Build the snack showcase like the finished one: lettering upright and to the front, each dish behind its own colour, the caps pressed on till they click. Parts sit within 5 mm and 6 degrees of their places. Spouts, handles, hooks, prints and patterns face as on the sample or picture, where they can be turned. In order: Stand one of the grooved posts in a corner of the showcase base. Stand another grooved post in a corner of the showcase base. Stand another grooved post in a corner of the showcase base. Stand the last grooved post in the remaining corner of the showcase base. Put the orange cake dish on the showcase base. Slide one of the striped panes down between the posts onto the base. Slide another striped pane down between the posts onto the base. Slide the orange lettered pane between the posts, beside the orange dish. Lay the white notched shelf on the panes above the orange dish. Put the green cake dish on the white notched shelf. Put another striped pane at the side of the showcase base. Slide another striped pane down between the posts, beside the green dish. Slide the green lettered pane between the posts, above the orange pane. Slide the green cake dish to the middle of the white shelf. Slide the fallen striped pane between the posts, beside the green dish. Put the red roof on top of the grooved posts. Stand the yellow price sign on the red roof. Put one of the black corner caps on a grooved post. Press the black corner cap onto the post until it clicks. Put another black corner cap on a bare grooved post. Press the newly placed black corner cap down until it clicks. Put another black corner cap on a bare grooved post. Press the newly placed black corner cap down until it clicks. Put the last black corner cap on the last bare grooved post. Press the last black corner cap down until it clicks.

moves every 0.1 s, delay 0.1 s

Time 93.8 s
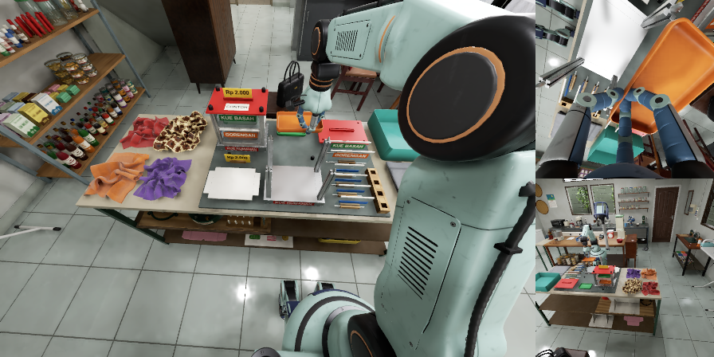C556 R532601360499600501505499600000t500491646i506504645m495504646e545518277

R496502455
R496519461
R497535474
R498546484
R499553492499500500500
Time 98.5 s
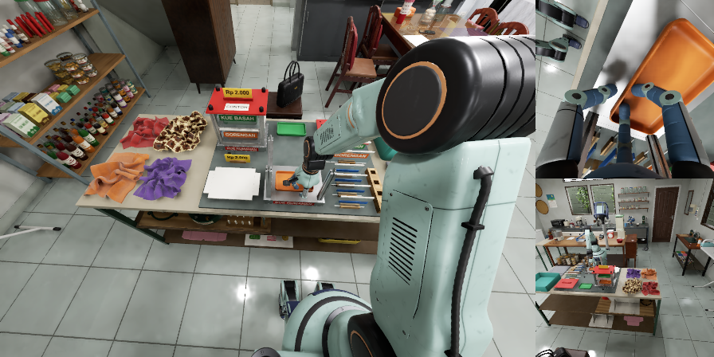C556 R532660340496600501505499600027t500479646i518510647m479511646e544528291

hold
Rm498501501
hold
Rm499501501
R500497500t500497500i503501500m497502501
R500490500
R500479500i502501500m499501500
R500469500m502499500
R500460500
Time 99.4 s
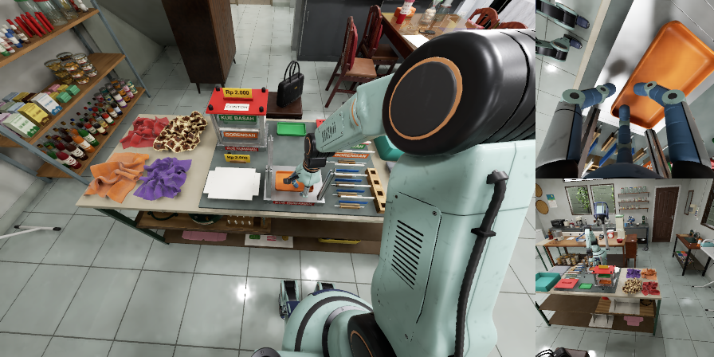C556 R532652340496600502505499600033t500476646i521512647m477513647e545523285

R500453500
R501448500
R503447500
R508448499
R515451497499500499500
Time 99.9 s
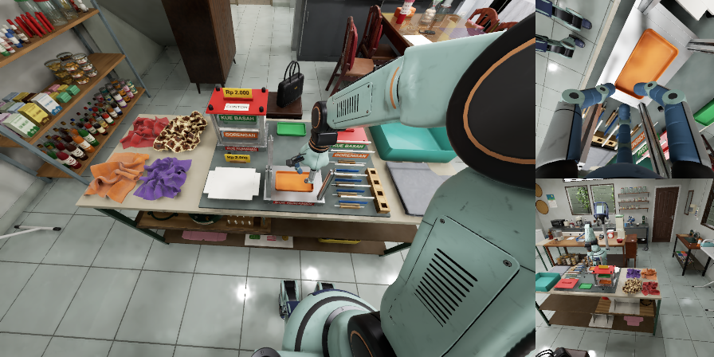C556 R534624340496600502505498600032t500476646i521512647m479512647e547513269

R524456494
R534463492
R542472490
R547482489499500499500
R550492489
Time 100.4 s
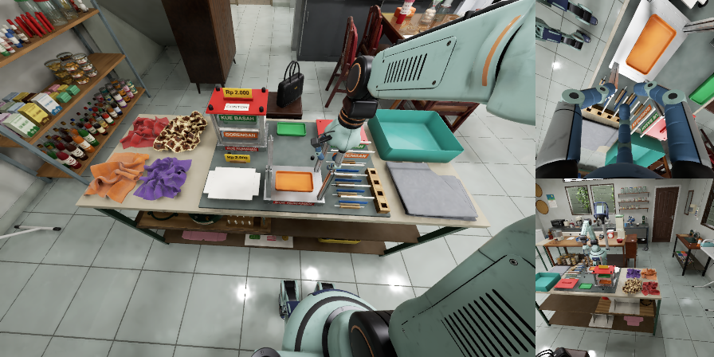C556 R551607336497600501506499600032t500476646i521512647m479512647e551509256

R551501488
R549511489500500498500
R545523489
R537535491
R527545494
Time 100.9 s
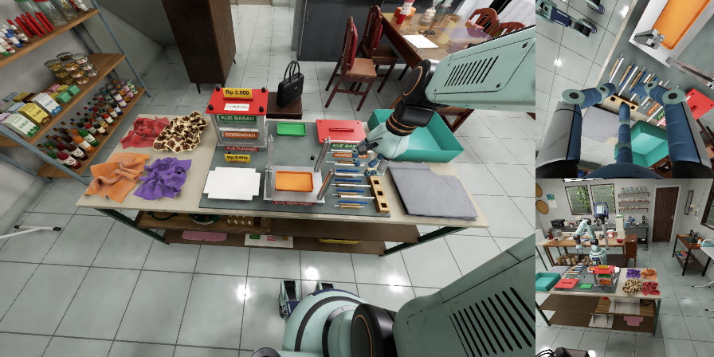C556 R576612329498600501505499600032t500476646i521512647m479512647e556510258

R517548496500501498500
R509547498
R504539499
R501529499500500499500
R500520499
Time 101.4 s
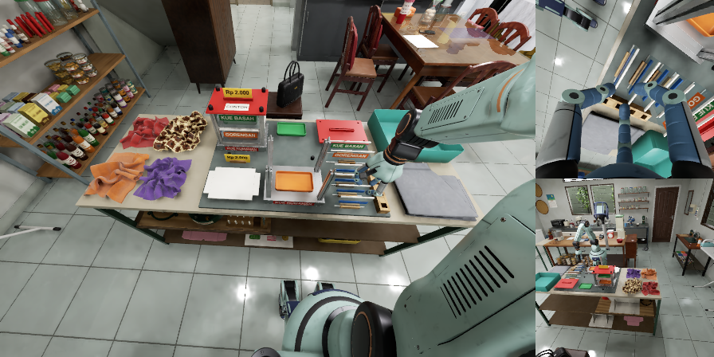C556 R583636328499600500506500600032t500476646i521512647m479512647e561515270

R500513500
R500508500
R500505500
hold
hold
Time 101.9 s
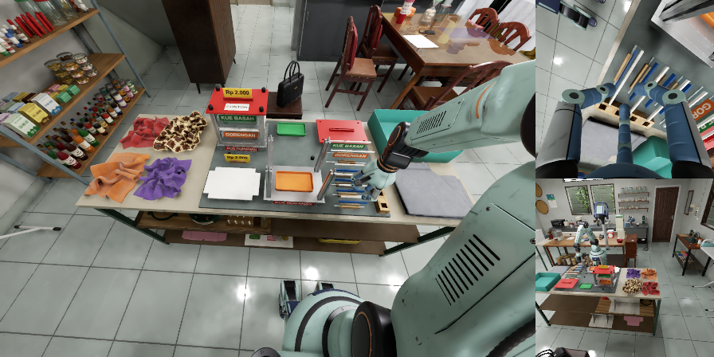C556 R583641328500600500506500600032t500476646i521512647m479512647e562516273

hold
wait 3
R499508500
R499516500499499499500
R500522500
R500524500500499500500
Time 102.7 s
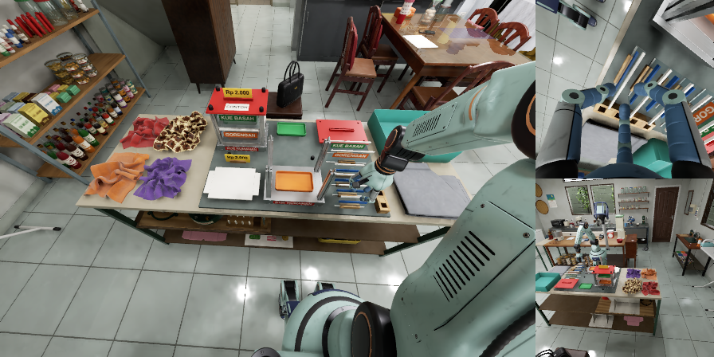C556 R583646328500600499505501600032t500476646i521512647m479512647e563519277

R500522499
R500515499
R500507500
hold
hold
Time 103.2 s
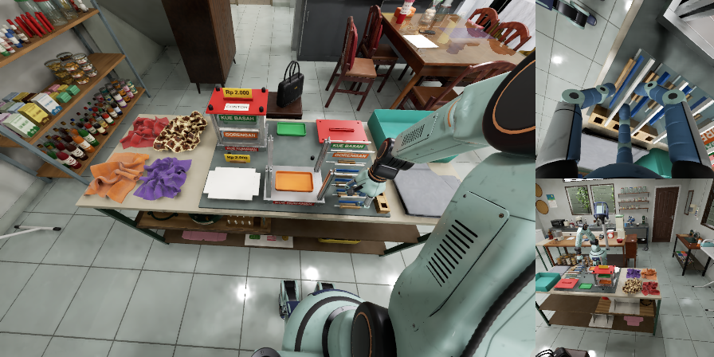C556 R583654328500600500504500600032t500476646i521512647m479512647e564522281

R500500500t500505500i496498500m505497500
hold
Ri496498500m505497500
Rt500505500i496497500m505497500
Rt500505500i496497500m505497500
Ri496497500m505497500
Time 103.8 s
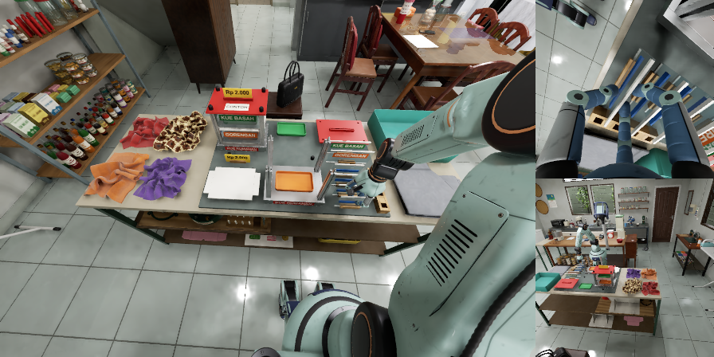C556 R583654328500600500504500600019t500483646i516509647m485508647e564522281

Rt500505500i495498500m505497500
Rt500505500i495498500m505497500
Rt500505500i495498500m505497500
Rt500501500i495497500m502499499
Rt500499500i495497500
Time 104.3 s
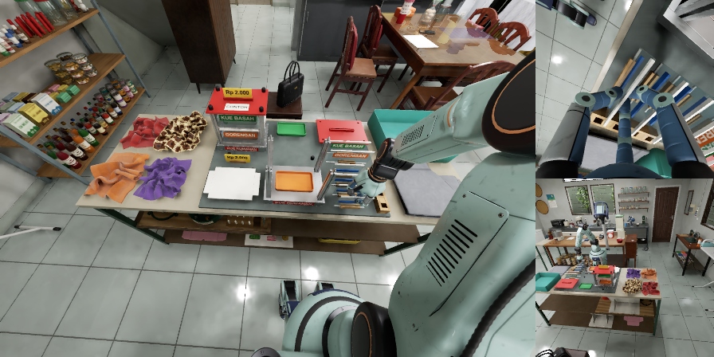C556 R583654328500600500504500600006t500489647i509506647m491505648e564522281

Ri495496499
Rt500506497i495496496m507496496
Rt500515493i485491489m517490490
Rt500522488i477486481m525486482
Rt500522487i476485479m525485480
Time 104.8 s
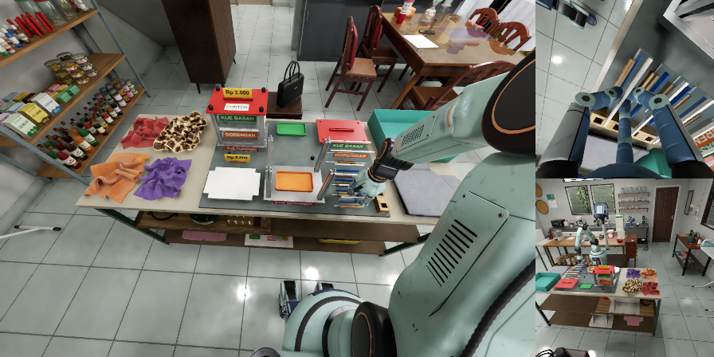C556 R583654328500600500504500600000t500489646i506504646m494504646e564522281

hold
Ri476486480
hold
hold
R500492500
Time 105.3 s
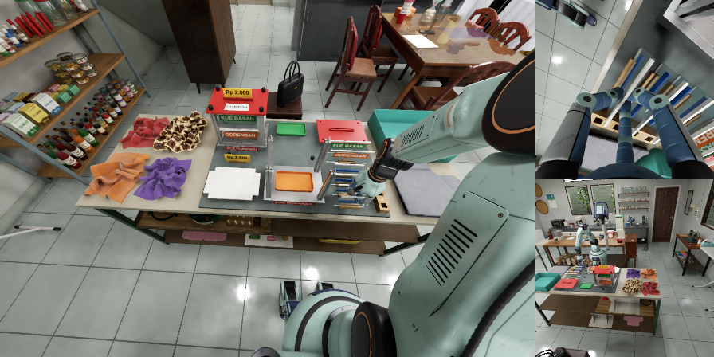C556 R583654328500600500504500600000t500490646i505504646m495504645e564522281

R500482500500501500500
R500473500500504500500
R500466500500507500500
R499457500500511500500
R499450501499515501500
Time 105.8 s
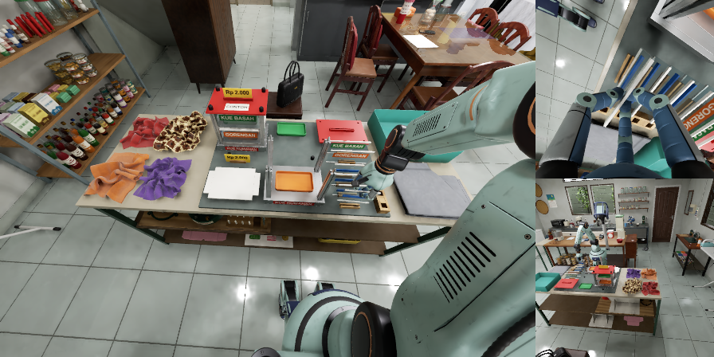C556 R583635328500600500518500598000t500490646i505504646m495504645e561515271

R500445501499517501500
R500444500499517501500
R497444501500518501500
R494447502500518500500
R488452504499518500500
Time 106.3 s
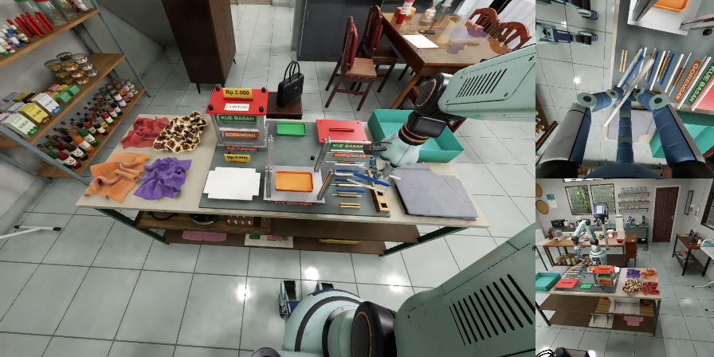C556 R581605328500600500550500587000t500490646i505504646m495504645e555509255

R481457506499519501500
R475465508499519501500
R468471510499519501500
R461478513500519501500
R455484514500519501500
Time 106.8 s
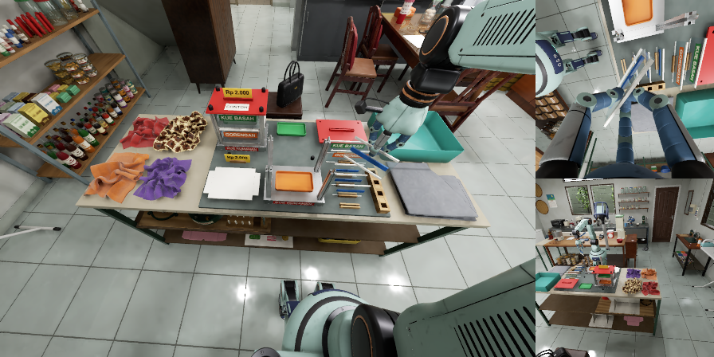C556 R566590333499600500575501566000t500490646i505504646m495504645e552507251

R451491515499518501500
R447496516499518501500
R447498517500518501500
R446499517500518501500
R446499516500517501500
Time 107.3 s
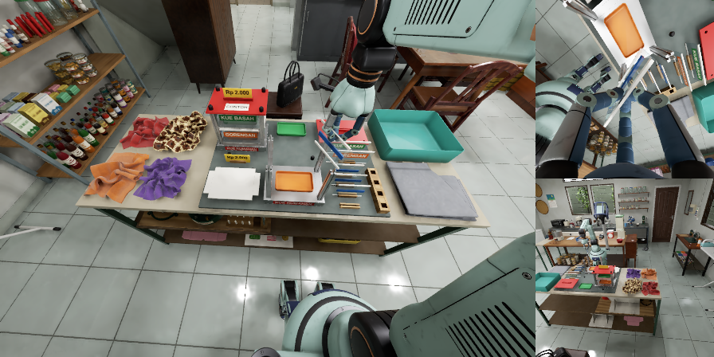C556 R538586342499600499593502537000t500490646i505504646m495504645e549509258

R446499516500517502500
R447499516500516502500
R447500516500516501500
R453503515500514501500
R459506513500513501500
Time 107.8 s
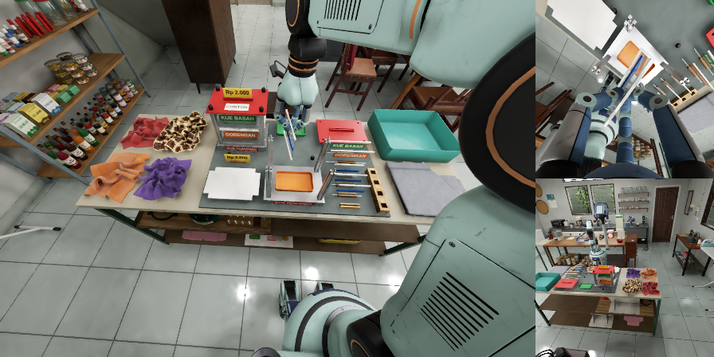C556 R510586350498600500600502508000t500490646i505504646m495504645e541515270

R471508509500511501500
R482509505500508501500
R491509502500505501500
R496507501
R498505501
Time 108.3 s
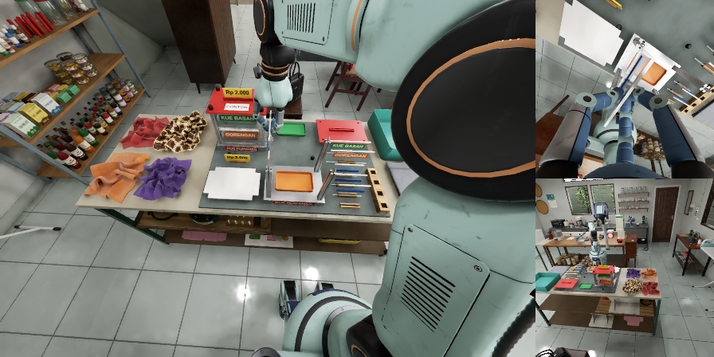C556 R500591353497600500600503495000t500490646i505504646m495504645e536518275

R499504501
hold
hold
hold
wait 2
R502507499500500499500
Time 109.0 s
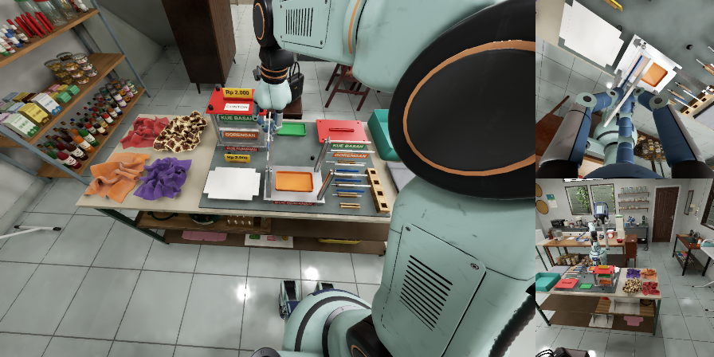C556 R500592353496600500600504495000t500490646i505504646m495504645e536518275

R503513498
R502515499499500499500
R501514499
R500513500
R500509500
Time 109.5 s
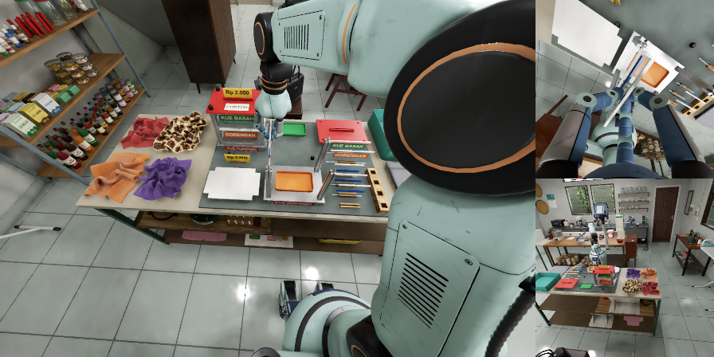C556 R501599353498600499600502495000t500490646i505504646m495504645e536519276

R501505500
hold
R500500500
hold
R500501500
R500507500
R500515500
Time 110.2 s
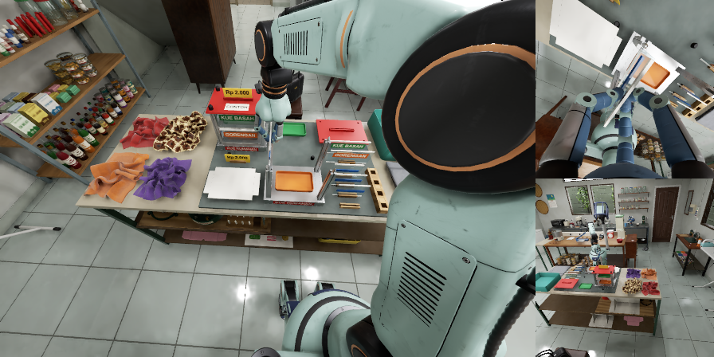C556 R501601353498600499600502495000t500490646i505504646m495504645e536519277

R500526500
R500535500
R500541500
R500542500
R500544500
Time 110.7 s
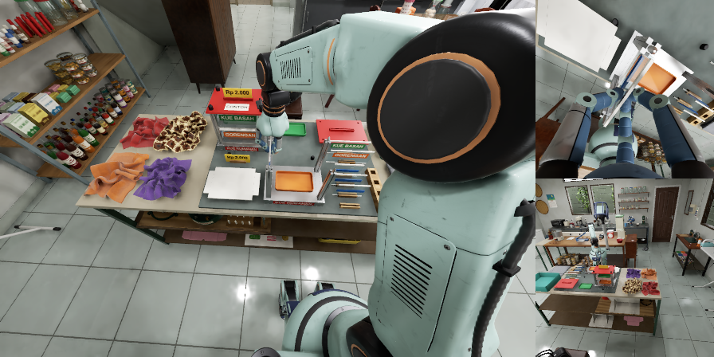C556 R501621353498600499600502495000t500490646i505504646m495504645e534523282

R500541500501501500500
R501539499
R501536499
R500528500
R500519500
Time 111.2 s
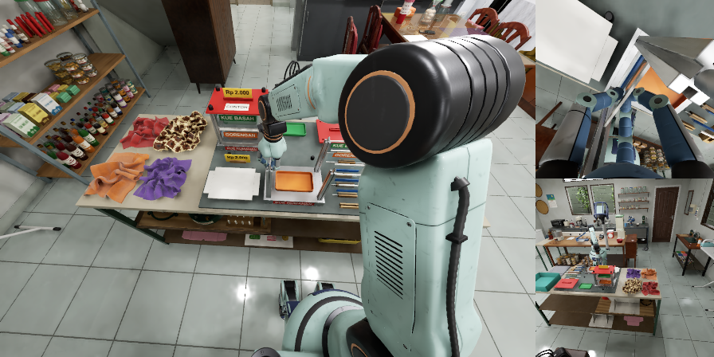C556 R501641353498600500600502494000t500490646i505504646m495504645e531529289

R500513500
R500509500
R501506500
hold
hold
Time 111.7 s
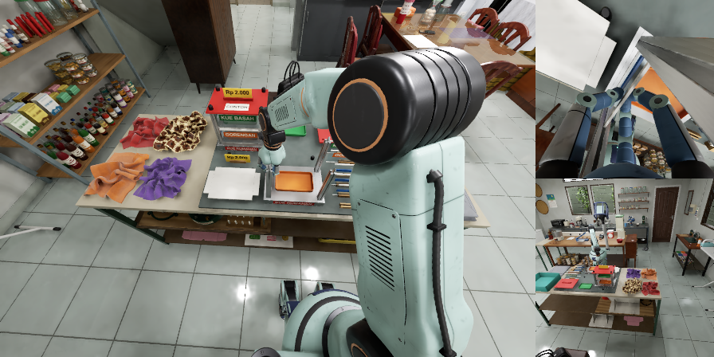C556 R501645353498600500600502494000t500490646i506504646m495504645e531530291

R500501500
Rt500516491i482489486m518489486
Rt500505497i493496496m507496496
Rt500499500i501500500m499500500
Rt500497500i503501500m497501500
Rt500496500i504502500m496502500
Rt500490500i509505500m491505500
Rt500490500i509505501m490505501
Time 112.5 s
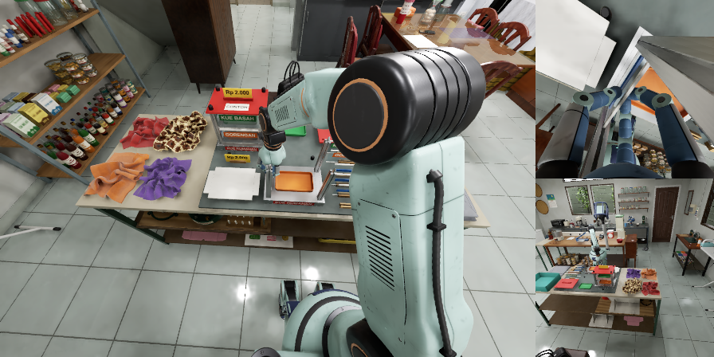C556 R501645353498600500600502494010t500484647i510506646m491507646e531530291

Rt500495500
hold
Rt500502500
hold
hold
R500492500t500496500i504502500m497501500
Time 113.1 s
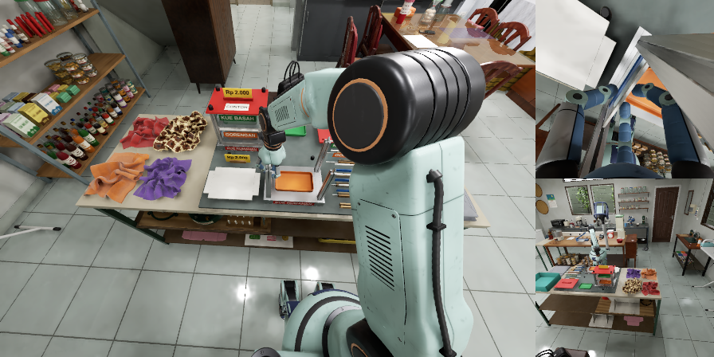C556 R501645353498600500600502494024t500480647i517510647m483511647e531530291

R500483500500499500500
R500477500500496500500
R502473500500493500500m498501500
R507469499500489500500
R513465498500484500500
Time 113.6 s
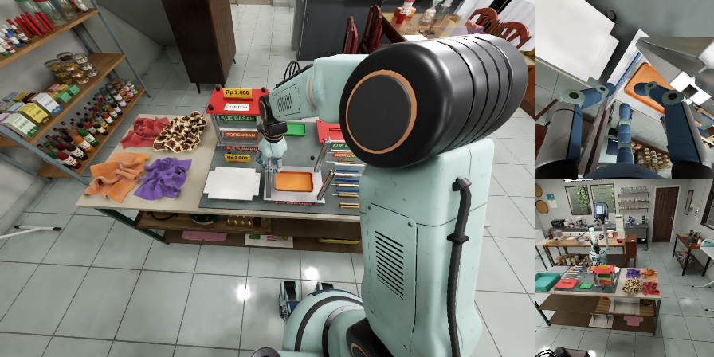C556 R503630352498600500600502508032t500476647i521512647m479512647e533525285

R523467497500481499500
R531471496500481499500
R540475494500482500500
R547480493500482500500
R552485492500482499500
